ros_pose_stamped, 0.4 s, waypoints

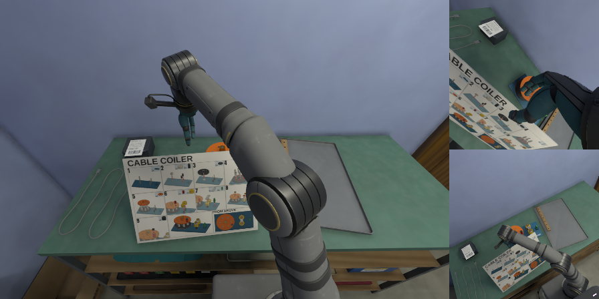R 458 255 322, -32 -3 -95, 94 7 -32, 45, tips 13 11 104, 18 68 105, 4 68 105. Base. Camera 23 158 674, 74 -1 -67, -2 -100 0
pose: {position: {x: 0.4583, y: 0.2554, z: 0.3223}, orientation: {x: -0.671, y: -0.723, z: 0.122, w: 0.110}}
gripper: {position: 0.0448}
thumb: {thumb_x: 0.0129, thumb_y: 0.0105, thumb_z: 0.1041}
index: {index_x: 0.0179, index_y: 0.0683, index_z: 0.1054}
middle: {middle_x: 0.0038, middle_y: 0.0676, middle_z: 0.1051}
base: {forward: 0.0000, left: 0.0000, turn_left: 0.000}

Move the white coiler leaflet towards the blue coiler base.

pose: {position: {x: 0.4581, y: 0.2554, z: 0.3256}, orientation: {x: -0.671, y: -0.723, z: 0.122, w: 0.110}}
thumb: {thumb_x: 0.0130, thumb_y: 0.0108, thumb_z: 0.1040}
index: {index_x: 0.0179, index_y: 0.0682, index_z: 0.1054}
middle: {middle_x: 0.0044, middle_y: 0.0682, middle_z: 0.1051}
base: {forward: 0.0000, left: 0.0002, turn_left: 0.000}
